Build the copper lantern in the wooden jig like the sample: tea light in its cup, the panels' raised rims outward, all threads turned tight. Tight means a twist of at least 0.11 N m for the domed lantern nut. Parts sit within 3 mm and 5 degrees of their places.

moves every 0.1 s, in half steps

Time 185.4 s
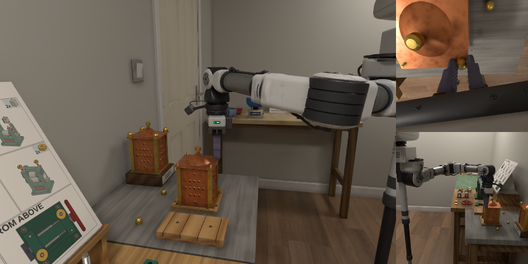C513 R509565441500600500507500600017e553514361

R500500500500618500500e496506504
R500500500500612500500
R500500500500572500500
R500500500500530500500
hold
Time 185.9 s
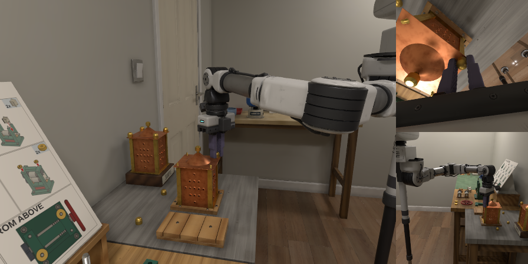C513 R509565441501600500579500562017e553516362

hold
R500500500500500500510
R500500500500500500507
hold
hold
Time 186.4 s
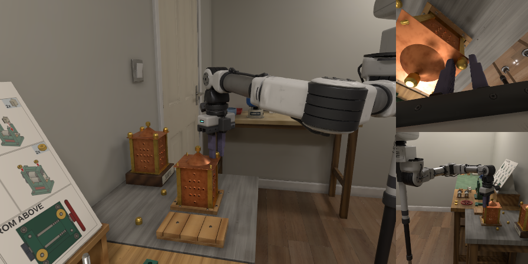C513 R509565441501600500579500561024e553516362

R500500500500492500500
R500500500500454500500e502490498
R500500500500414500500
R500500500500392500500e500486502
R500500500500388500500
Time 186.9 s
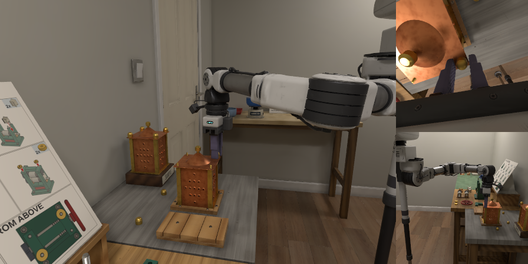C513 R509566441500600500531500595024e553514362

R500498500500388500500
R500498500500388500500e502488498
R500500500500388500500
R500500500500386500500e500484502
R500502500500386500500
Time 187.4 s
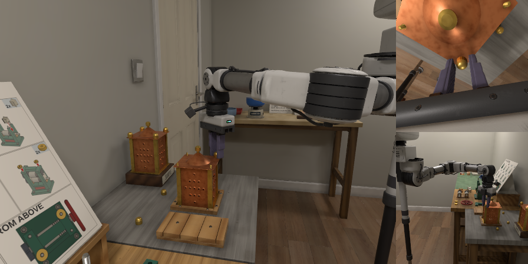C513 R509565441500600500446500584024e554511362

R500500500500386500500e500488502
R500498500500388500500
R500500500500388500500e500486502
R500500500500388500500
R500500500500386500500e502486500
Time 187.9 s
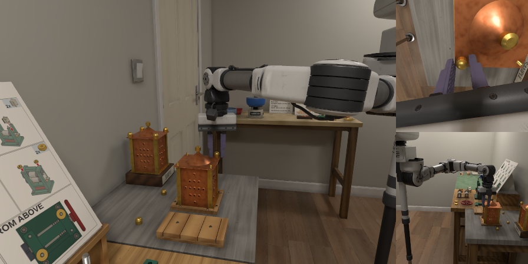C513 R509565441500600500401500490024e554508362

R500500500500386500500e502486500
R500500500500388500500e502480502
R500500500500388500500
R500500500500394500500e502482502
R500500500500430500500
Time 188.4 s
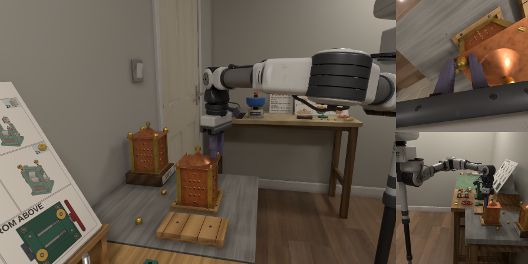C513 R509565441500600500445500417024e554504362

hold
hold
R500500500
R500500500500500500476
hold
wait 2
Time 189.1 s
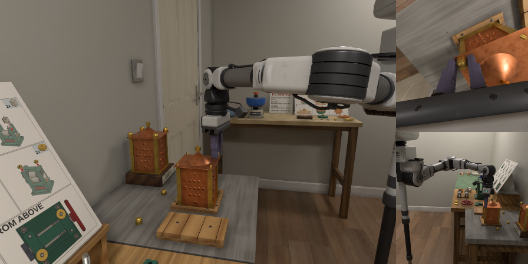C513 R509565441500600500456500410017e554504362

hold
hold
R500500500500508500500
R500500500500544500500
R500500500500582500500e500516496
R500500500500604500500
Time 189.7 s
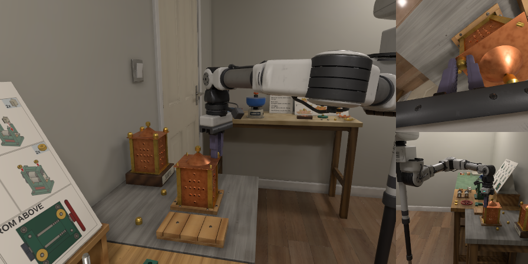C513 R509565441500600500432500427016e554505362

R500500500500610500500e500510498
R500500500500610500500
R500500500500610500500
R500500500500610498500e496514502
R500500500500610498500
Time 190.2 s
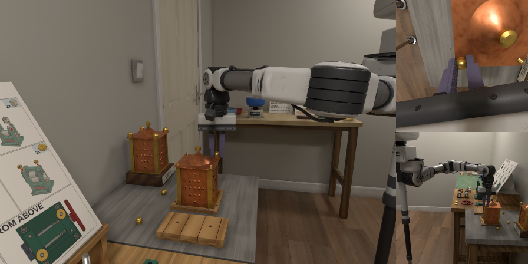C513 R509565441500600500401500515016e554509362

R500500500500610500500e500510498
R500500500500612500500
R500500500500612500500e498506502
R500500500500604500500
R500500500500568500500
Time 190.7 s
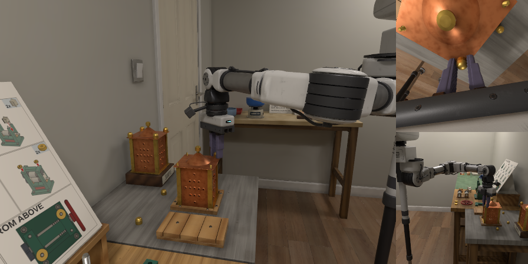C513 R509565441500600500455501589018e553512362

hold
hold
hold
R500500500500530500500e500498500
R500500500500558500500
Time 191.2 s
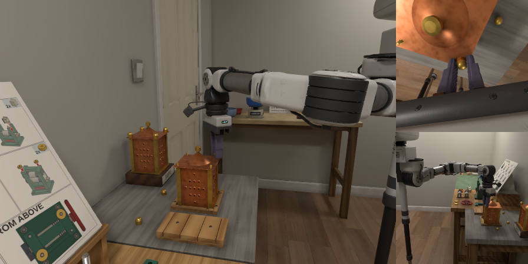C513 R509565441501600500472501596017e553512362

R500500500500574500500
R500500500500570500500e500504500
R500500500500546500500
hold
hold
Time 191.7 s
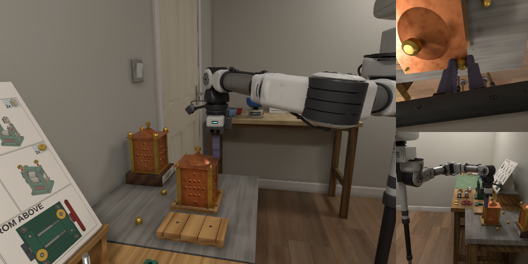C513 R509565441500600500517500599017e553513362

hold
R500500500500502500517
hold
hold
hold
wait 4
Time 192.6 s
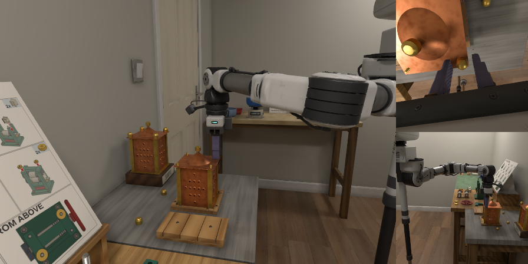C513 R509565441500600500518500598034e553513362

R500490500500480500500
R500480500500460500500
R498468502498436500500e498472504
R495462509498420500500e493464513
R490464521498408502500e486464522
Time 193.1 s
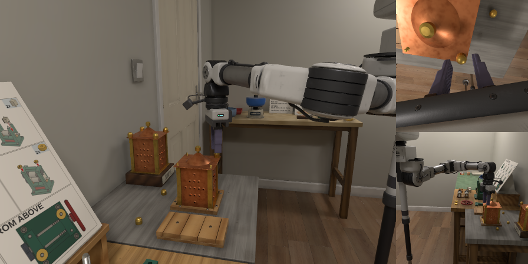C513 R508560441500600499478501597034e553509363

R486474534498402502500e478468535
R480486542498400502500e472470543
R477496547496398504500
R477500547496398504500
R479502547498398504500e473484547
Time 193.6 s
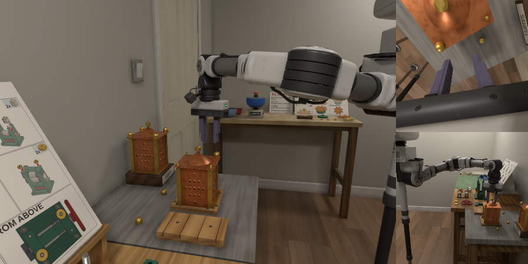C513 R504556451500600496415502552034e546502373

R479506545499398506500e478482543
R478512543499398506500e479486545
R478522539499398506500e480496540
R479532532499398508500e484500534
R483540526499400508500e485504530
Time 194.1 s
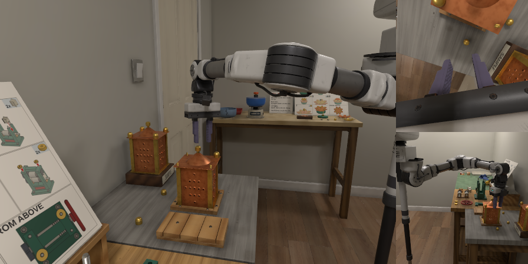C513 R498560462499600493410496457034e540500385

R488546519501400508500e488508523
R489548511501398508500e492512515
R492550505499398510500e493514511
R494550501499398510500e493512511
R498552498501400510500e495514507
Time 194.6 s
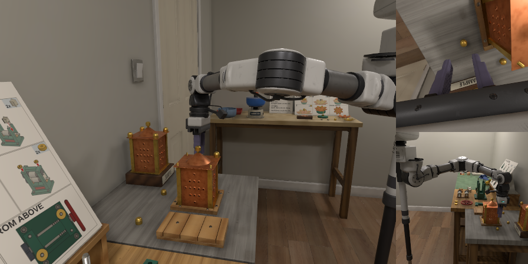C513 R496571465498600491468491406034e538502389

R497552494501398510500e496516502
R497552494501400510500e496518502
R497548494501406510500e496518502
R499542494501416510500e496518502
R500532496501434508500e496512504
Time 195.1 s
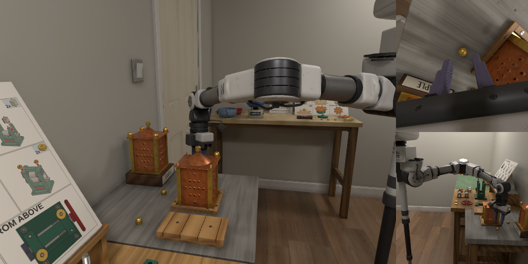C513 R495585463497599489558493419034e537507390

R500522498501454506500
R500512498500476504500
hold
hold
hold
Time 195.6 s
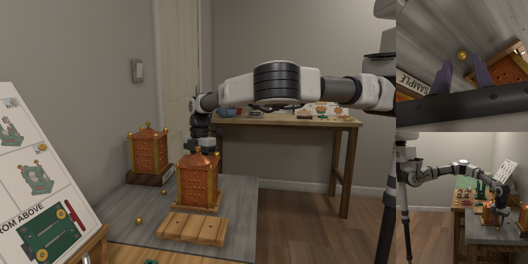C513 R495589463497599489574495433034e537508390

R498518498
R496536496
R495544494
R498534496
R500520498
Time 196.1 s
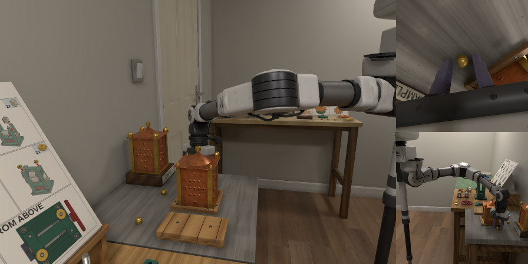C513 R494596462497599488574495433034e536512390

hold
hold
hold
R500500500500500498466
hold
R500500500
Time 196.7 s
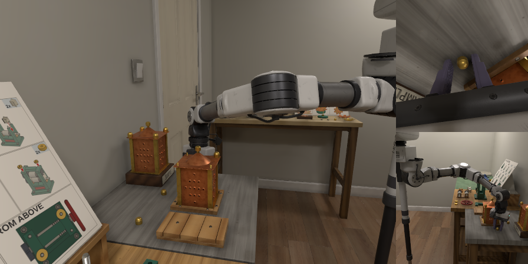C513 R494597462498599488574494432032e536513391

hold
hold
hold
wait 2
R500480502500488502500
R502458504500474502500e502474500
